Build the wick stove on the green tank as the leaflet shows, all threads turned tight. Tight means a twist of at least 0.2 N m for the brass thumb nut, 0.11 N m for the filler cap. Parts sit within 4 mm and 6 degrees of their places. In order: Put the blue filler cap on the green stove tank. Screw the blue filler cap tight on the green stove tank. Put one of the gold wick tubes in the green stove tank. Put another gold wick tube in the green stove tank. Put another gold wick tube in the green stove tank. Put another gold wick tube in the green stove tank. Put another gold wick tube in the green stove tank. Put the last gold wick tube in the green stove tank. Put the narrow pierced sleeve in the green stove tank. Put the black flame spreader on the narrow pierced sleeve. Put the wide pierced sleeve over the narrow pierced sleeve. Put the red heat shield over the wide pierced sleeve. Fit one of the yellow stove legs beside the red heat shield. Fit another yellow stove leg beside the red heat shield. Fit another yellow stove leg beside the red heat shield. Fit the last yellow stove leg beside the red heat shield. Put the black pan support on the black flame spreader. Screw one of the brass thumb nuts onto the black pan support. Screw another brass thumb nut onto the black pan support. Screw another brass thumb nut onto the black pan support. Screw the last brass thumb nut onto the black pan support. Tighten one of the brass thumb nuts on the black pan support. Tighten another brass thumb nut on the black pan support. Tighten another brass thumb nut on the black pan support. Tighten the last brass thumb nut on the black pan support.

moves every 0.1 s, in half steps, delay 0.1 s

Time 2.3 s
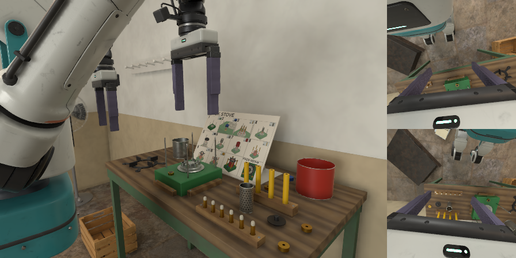C511 R500518386500600500443500582128e490464313 L429533429500600500443500582128e380480483

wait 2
L500500496496498500500
L501502488492498500500
L501504482488496497500
L501504476482494497500e488510507
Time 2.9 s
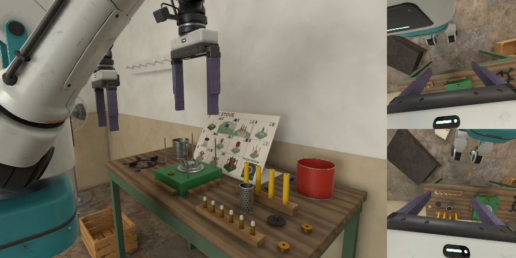C511 R500518386500600500443500582128e490464313 L430533427500600496442504581128e379480484

L503502468476492497500e484512509
L506500462472488499500e481516511
L508496456468486499500e479520513
L510488450462484496500e475524515
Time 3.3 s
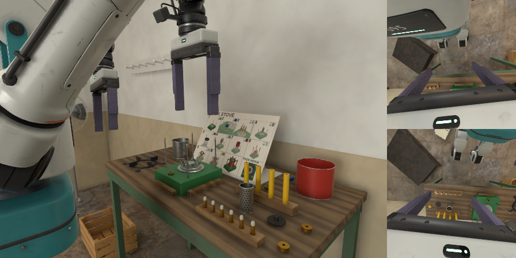C511 R500518386500600500443500582128e490465313 L430534420503597477436519574128e376483486

L512480449456482496500e469526517
L517472447452478496500e467530516
L522462447450474496500e465534516
L528450453446470497500e461536514
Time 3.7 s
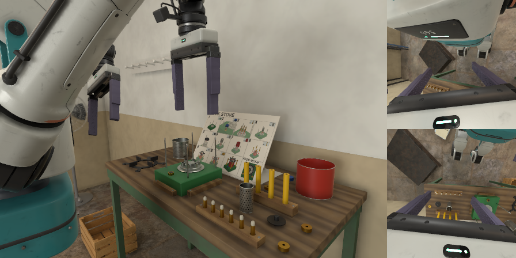C511 R500518386500600500443500582128e490464313 L434529408511584447427543553128e370489489

L536438462440466497500e455538512
L543426474436462497500e453540510
L548418492434460499500e452542508
L555410513432456499500e450542504
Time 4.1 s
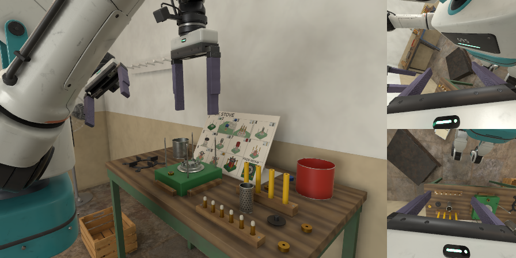C511 R500518386500600500443500582128e490464313 L442514401531553421419558507128e361497492

L560404535432454499500e448542502
L563402561432452497500e446540497
L564406587432450493500e446538493
L559412611438446491500e448538492
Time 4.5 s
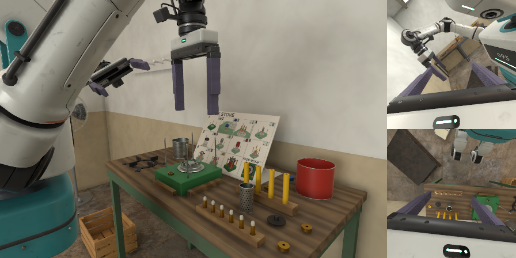C511 R500518386500600500443500582128e490465313 L456493411560510421427547450128e350505493

L552426633444442489500e451532488
L543444654448438490500e453526484
L532466672452436494500
L517492683456434500500
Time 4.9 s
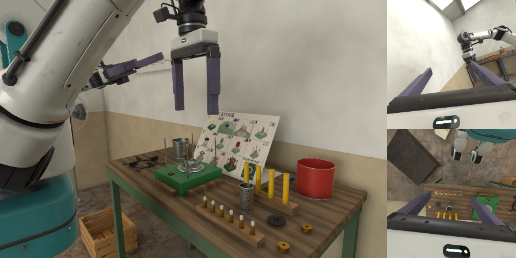C511 R500518386500600500443500582128e490465313 L467479441588478458462521410128e339512490

L503518684453434510500
L496538670447442518500
L498552634441454521500
L502554590437468523500
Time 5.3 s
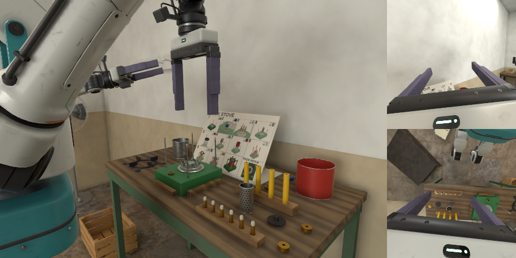C511 R500518386500600500443500582128e490465313 L468484480598482509506482402128e331517487

L508552550437480525500
L509556522439486525500
L504560502443488527500
L499564488444490531500
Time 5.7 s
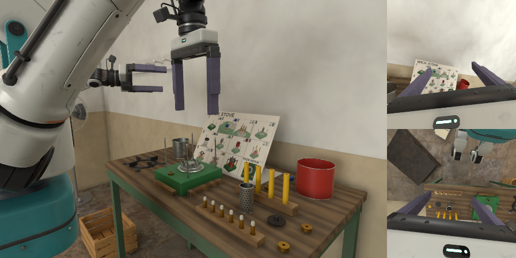C511 R500518386500600500443500582128e490465313 L469497490596510526527443422128e334514488

L491568476446492534500
L484570467446490538500
L474572465444484541500
L464568464446480546500
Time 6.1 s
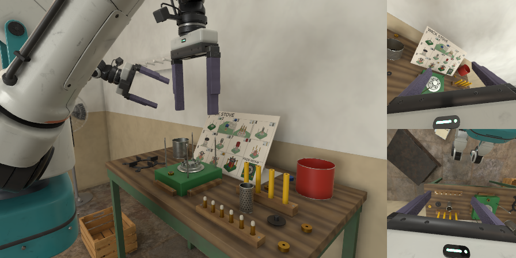C511 R500518386500600500443500582128e490464313 L466512484586546522551427453128e340508490

L454558466450476546500
L447548468456474544500
L443538467464474544500
L441526467470474543500
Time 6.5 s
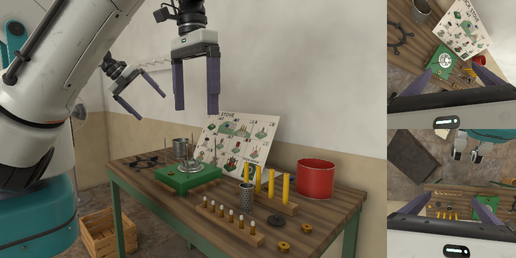C511 R500518386500600500443500582128e490464313 L456524477561578513579440491128e348501491

L442516465474476541500
L441510467478480539500e536478500
L441502469484482535500e534482500
L445498471488484533500e530484499
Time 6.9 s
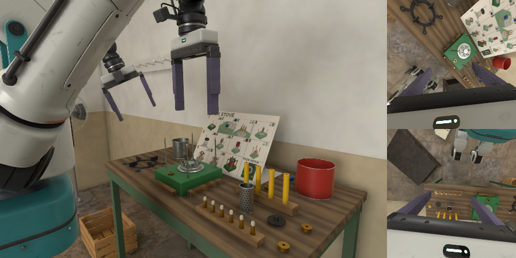C511 R500518386500600500443500582128e490464313 L442527469533594506593467514128e356495491

L451494476491488530500
L455492480491490526500
L461490482493490524500
L467490486497492520500
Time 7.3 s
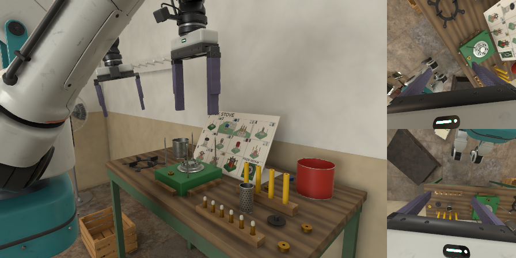C511 R500518386500600500443500582128e490464313 L432525464512599501596488525128e362492490

L474490489499496516500e516494499
L480492493497498512500e514498501
L488496497498498508500e508498500
L494498498e502500500
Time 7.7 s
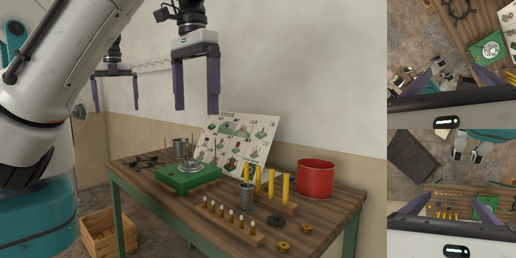C511 R500517386500600500443500582128e490464313 L426523462501600500596499529128e365490490

hold
hold
hold
B501500503
B503500512
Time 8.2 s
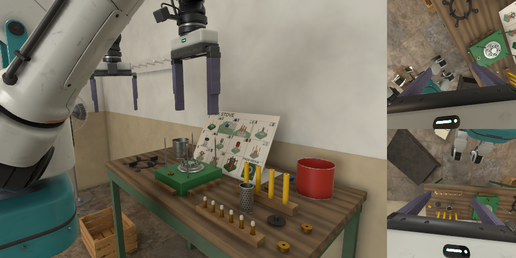C511 R500518386500600500442500582128e490464313 L426523462500600500596500529128e365490490

B505500525
B508500540
R500500502 L498500502 B511501552
R500500504 B514501561
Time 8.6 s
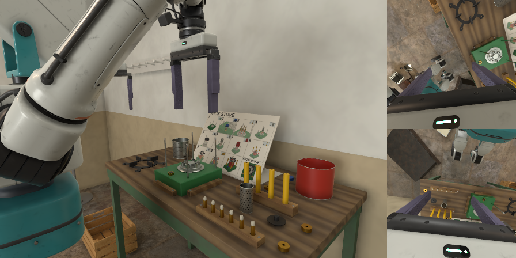C511 R499518397500600500435500576128e495464321 L419523466500600500593500538128e358490489

B515501567
B516501571
B516501572
B515501569
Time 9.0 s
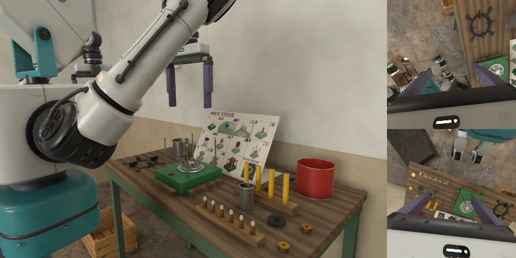C511 R494518424500600500421500561128e506464348 L401523474500600500583500556128e338490484

B514501564
B512501556
B509500545
R500500498 B507500532
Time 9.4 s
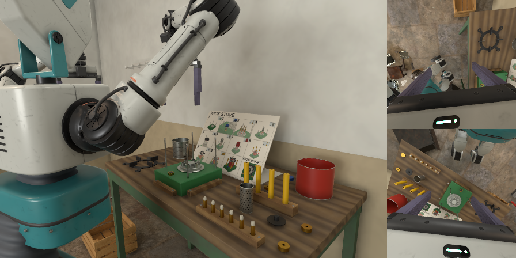C511 R485518446500600500411500545128e511464375 L385523478500600500571500571128e319490475

B504500518
R502500498 L502500500 B504500506
B513500500
B529500499
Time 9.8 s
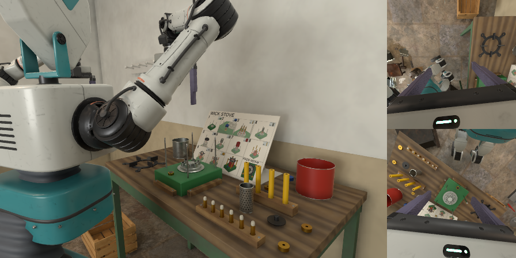C511 R483517451500600500409500541128e512464384 L381523479500600500567500574128e314490471

B542500500
B546500501
B541500501
B529500500
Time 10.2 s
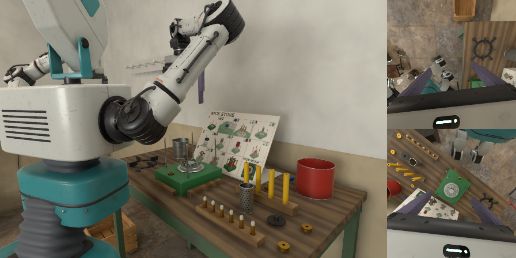C511 R491518468500600500409500541128e519464398 L388523496500600500567500574128e321490486

B513500499
B503500492
B503500479
R502500498 L502500498 B508500463
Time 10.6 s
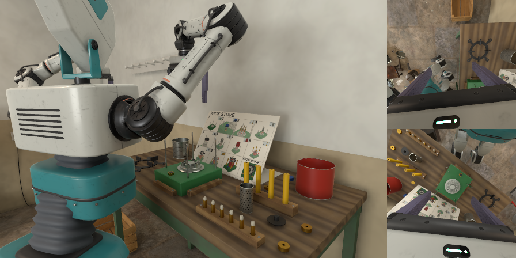C511 R494517472500600500409500542128e522464405 L392523501500600500569500573128e325490494

L506502504 B513499449
R504502500 B516499439
B518499434
B519499431
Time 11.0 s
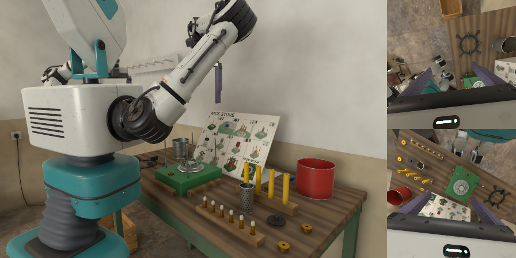C511 R508518462500600500417500556128e525465393 L413523508500600500580500561128e342490510

B519499432
L502500500 B517499437
B514499446
B511500458
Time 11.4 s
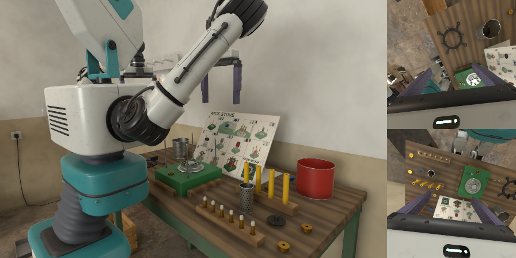C511 R524518449500600500430500572128e526465376 L439523513500600500590500543128e372490529

B507500472
R498498502 L496500502 B503500487
R498498502
hold
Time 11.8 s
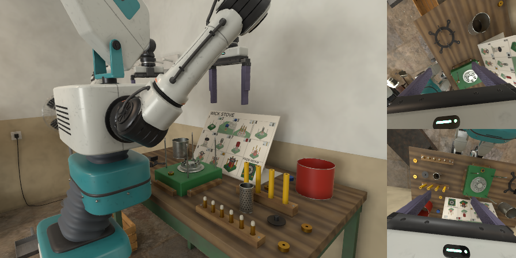C511 R528518443500600500436500577128e525465369 L448523513500600500593500537128e386490535

hold
hold
hold
hold
R498502496500508500460 L507514516500500500490e496500500
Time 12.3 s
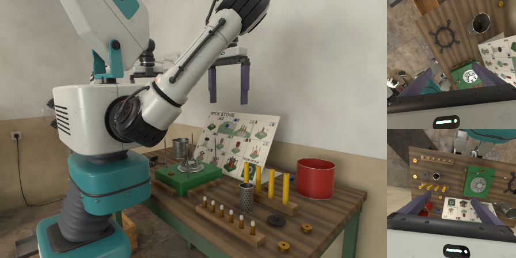C511 R528517443500600500436500577128e525464370 L448523513500600500593500537128e385490535

R496506490500516500460 L518528533e494500500
R495510484502526498460 L530544551500498500500e494498498
R493512480502534498500 L537556566e502510504
R491512478500536498500 L541562574502498498500e514520511
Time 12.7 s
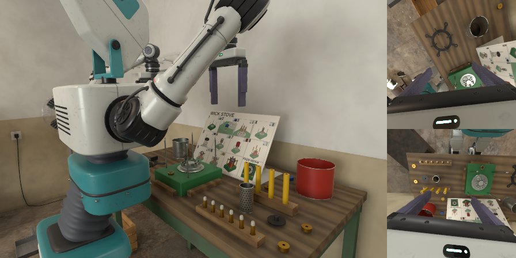C511 R527519441501600501448500586118e524464367 L453530521499600499593501538128e384490535

R493512480500536498460e501504478 L540564578502496498500e519524513
R495512480500538498462e509512480 L540564578e526524511
R497514480500538498500e505510482 L542564576502498500500e530524509
R499514484500538498500e509510486 L544566576e536522510
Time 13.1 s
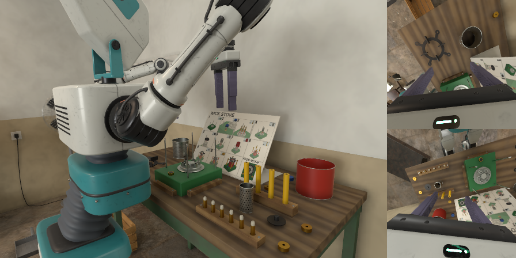C511 R525522436503600501475500597076e524465362 L462544538500600499592501540118e388495538

R499514486500538498500e509510488 L542566576502498498500e538522508
R501514488500536498500 L542566576502496498500e540520506
R502512490500536498500e504506492 L542564576
R504512490500538498500e510512496 L543562572502498498500
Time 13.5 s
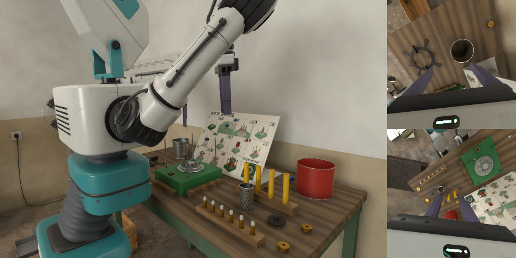C511 R525525433505600500503500600050e525466359 L471559555499600499591501541118e397499539

R506514492500538498500e506506498 L537562564e548538504
R508512494500538498500e498498500 L524556539
R508512496500538498500e504502502 L509544516
R510512498498536498500e510510508 L504524504
